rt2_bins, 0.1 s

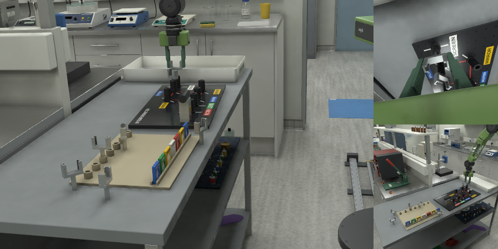R 841 -278 98, 0 0 -100, -96 29 0, 47. Base. Camera 1026 1771 546, -10 -94 -32, -99 12 -6

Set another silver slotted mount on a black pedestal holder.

0 127 128 125 128 128 128 159 128 128 128
